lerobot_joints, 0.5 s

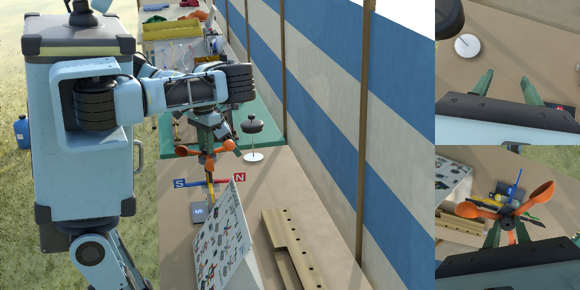R joints 95 -6 -106 91 -93 75 -104, 319 109 942, -1 0 -100, -37 93 0, 29. L joints 57 57 -82 101 -141 46 50, 476 308 823, 49 -10 -87, -17 -98 2, 60. Torso joints 516. Base. Camera -43 -1413 1644, 23 88 -41, 96 -28 -7
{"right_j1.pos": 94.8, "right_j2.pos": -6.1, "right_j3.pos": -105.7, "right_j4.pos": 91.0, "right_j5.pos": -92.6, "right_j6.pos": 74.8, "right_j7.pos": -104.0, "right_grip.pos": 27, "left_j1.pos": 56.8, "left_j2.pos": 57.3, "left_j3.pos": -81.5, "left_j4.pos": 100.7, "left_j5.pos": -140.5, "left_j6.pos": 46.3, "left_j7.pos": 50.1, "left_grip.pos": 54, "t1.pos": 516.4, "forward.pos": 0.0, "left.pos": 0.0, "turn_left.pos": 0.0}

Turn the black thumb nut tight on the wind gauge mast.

{"right_j1.pos": 94.8, "right_j2.pos": -6.1, "right_j3.pos": -105.7, "right_j4.pos": 90.9, "right_j5.pos": -92.6, "right_j6.pos": 74.8, "right_j7.pos": -104.1, "right_grip.pos": 42, "left_j1.pos": 56.8, "left_j2.pos": 57.3, "left_j3.pos": -81.5, "left_j4.pos": 100.7, "left_j5.pos": -140.5, "left_j6.pos": 46.3, "left_j7.pos": 50.1, "left_grip.pos": 54, "t1.pos": 516.5, "forward.pos": -0.1, "left.pos": 0.0, "turn_left.pos": 0.0}
